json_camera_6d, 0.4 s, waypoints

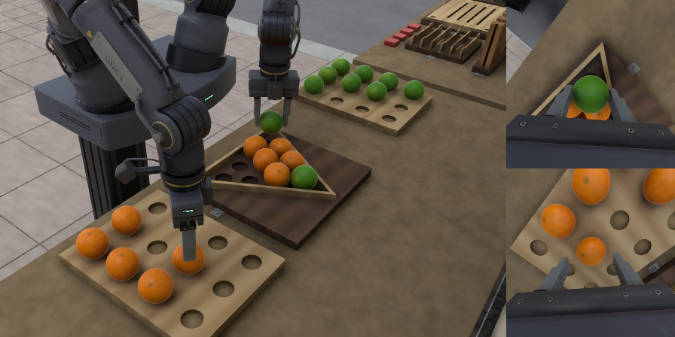R -114 117 868, -4 81 59, -23 -58 78, 70. L 43 -115 1212, -3 81 59, 100 -1 7, 56. Base. Camera 701, 3 -81 -58
{"right": {"position": [-0.114, 0.117, 0.868], "rotation": [-0.973, 0.103, -0.205, -0.226, -0.581, 0.782], "gripper": 0.070}, "left": {"position": [0.043, -0.115, 1.212], "rotation": [-0.059, -0.587, 0.807, 0.998, -0.007, 0.068], "gripper": 0.056}, "base": [0.000, 0.000, 0.000]}

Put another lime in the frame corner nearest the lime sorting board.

{"right": {"position": [-0.114, 0.126, 0.876], "rotation": [-0.974, 0.100, -0.204, -0.224, -0.579, 0.784], "gripper": 0.070}, "left": {"position": [0.043, -0.108, 1.218], "rotation": [-0.060, -0.580, 0.812, 0.998, -0.011, 0.066], "gripper": 0.053}, "base": [0.000, 0.000, 0.000]}
